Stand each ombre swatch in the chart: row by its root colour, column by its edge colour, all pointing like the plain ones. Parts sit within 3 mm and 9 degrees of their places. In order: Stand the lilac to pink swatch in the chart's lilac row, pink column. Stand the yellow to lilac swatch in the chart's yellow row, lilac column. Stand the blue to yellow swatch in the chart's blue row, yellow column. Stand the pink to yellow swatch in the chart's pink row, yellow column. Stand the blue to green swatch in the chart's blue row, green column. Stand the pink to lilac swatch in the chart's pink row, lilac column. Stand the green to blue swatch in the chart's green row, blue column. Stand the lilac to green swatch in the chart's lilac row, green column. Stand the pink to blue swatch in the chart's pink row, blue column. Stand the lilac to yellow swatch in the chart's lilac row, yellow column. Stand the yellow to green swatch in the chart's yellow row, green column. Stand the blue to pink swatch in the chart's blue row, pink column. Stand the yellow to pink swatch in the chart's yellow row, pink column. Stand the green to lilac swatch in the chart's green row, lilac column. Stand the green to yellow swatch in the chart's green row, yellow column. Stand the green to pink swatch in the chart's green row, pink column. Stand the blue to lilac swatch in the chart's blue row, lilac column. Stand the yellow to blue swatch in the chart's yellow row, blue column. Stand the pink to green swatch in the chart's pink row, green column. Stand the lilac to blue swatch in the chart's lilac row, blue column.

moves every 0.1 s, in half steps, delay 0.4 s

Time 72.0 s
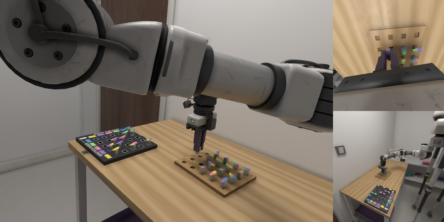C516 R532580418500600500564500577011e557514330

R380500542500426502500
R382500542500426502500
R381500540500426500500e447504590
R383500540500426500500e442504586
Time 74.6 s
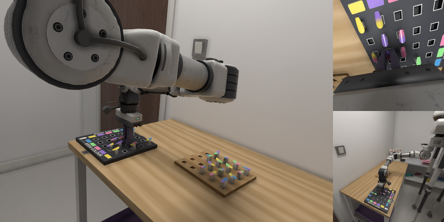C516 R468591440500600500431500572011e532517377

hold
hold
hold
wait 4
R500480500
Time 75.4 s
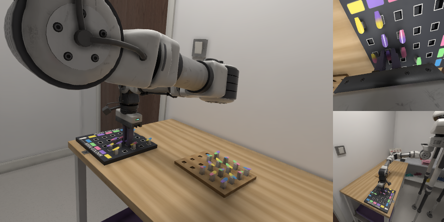C516 R468591440500600500431500572022e532517377

R502462500500502500500
R514454499500512500500
R529462493500524500500
R561472486500542500500
R588480479500556500500e549500443
R612490475498568500500
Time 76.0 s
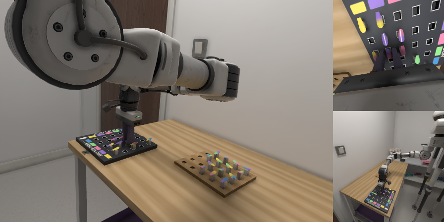C516 R468587440500600500431500572021e533515377

R620498470498572500500
R624500471500572500500
R626500469500572500500
R626500471500572500500
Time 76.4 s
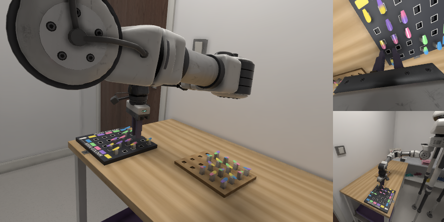C516 R480581438500600501452500588021e539513370

R624500471500572500500
R624500471500572498500e525510429
R622500470500572498500e520510436
R614502472500570498500e515506446
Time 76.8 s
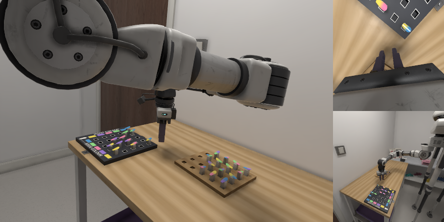C516 R504581432499600500501500600021e550513354

R602502476500564500500
R573506483500548500500
R545510489500530500500
R518512496500514498500
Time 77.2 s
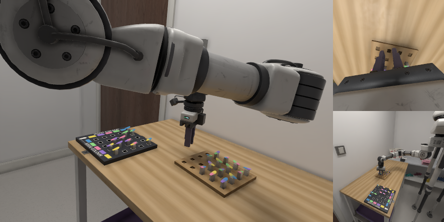C516 R529581426500600500550500587021e555515339

R506510499
R500506500
hold
hold
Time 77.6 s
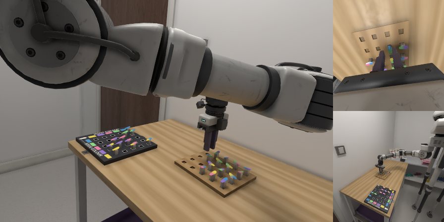C516 R545582422499600500577501564021e557515333

hold
hold
R500522500
R500542500
R498544500
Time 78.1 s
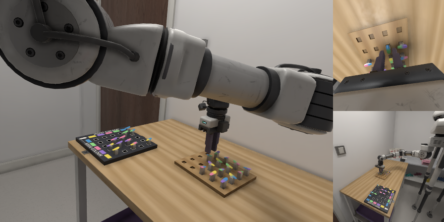C516 R546583422500600500578500562021e557516333

R500530500
R500516500
hold
hold
R500498500500500500487
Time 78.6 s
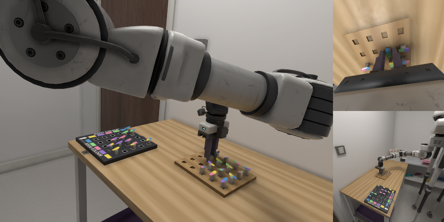C516 R546589422500600500578500562021e556519333

hold
hold
hold
hold
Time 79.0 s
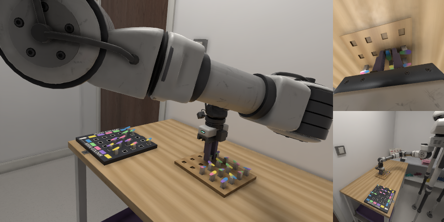C516 R546591422500600500578500562021e556520333

hold
hold
hold
R500486500
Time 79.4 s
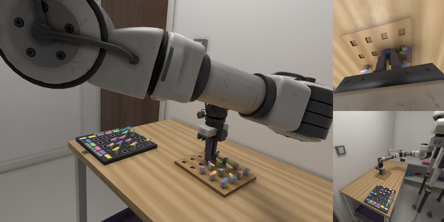C516 R546591422500600500578500562011e556520333

R498468500
R492452505500492500500
R483446510500482500500
R460452522500470500500
R433464533500460500500
R406480546498450500500
R393490555500444500500e475500575
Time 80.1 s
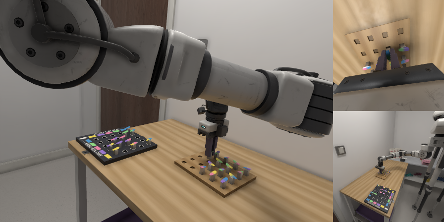C516 R545586422500600500577500564011e556517333

R385498560500444502500
R383502558500444502500
R383500558500444500500
R383500558500444500500
